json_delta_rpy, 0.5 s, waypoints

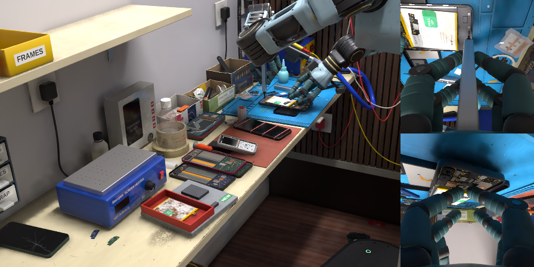R 379 -23 41, 54 47 -70, -66 75 0, 3, tips 17 -11 129, 19 7 127, -19 17 131, -19 -16 131. L 499 -27 81, 2 -20 -98, 97 25 -3, 7, tips 19 13 131, 19 -10 131, -19 -3 129, -19 7 131. Base. Camera -528 1255 645, 66 -62 -42, -70 -71 -5

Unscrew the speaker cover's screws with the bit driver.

{"right": {"position": {"x": 0.8, "y": -0.9, "z": -8.2}, "rotation": {"roll": -0.1, "pitch": 0.5, "yaw": -0.1}, "grip": 0.16, "thumb": {"thumb_x": 1.1, "thumb_y": -6.0, "thumb_z": 2.4}, "index": {"index_x": 0.0, "index_y": 9.3, "index_z": 4.0}, "middle": {"middle_x": 0.0, "middle_y": -0.5, "middle_z": 0.1}, "ring": {"ring_x": 0.0, "ring_y": 0.5, "ring_z": 0.2}}, "left": {"position": {"x": 16.3, "y": 15.3, "z": -4.4}, "rotation": {"roll": -0.1, "pitch": 0.3, "yaw": 68.0}, "grip": 0.00, "thumb": {"thumb_x": -0.6, "thumb_y": -15.8, "thumb_z": -6.8}, "index": {"index_x": -2.0, "index_y": 24.2, "index_z": -13.1}, "middle": {"middle_x": 0.0, "middle_y": 18.0, "middle_z": -10.7}, "ring": {"ring_x": 0.0, "ring_y": -21.8, "ring_z": -12.3}}, "base": {"forward": -0.1, "left": 0.0, "turn_left": 0.0}}
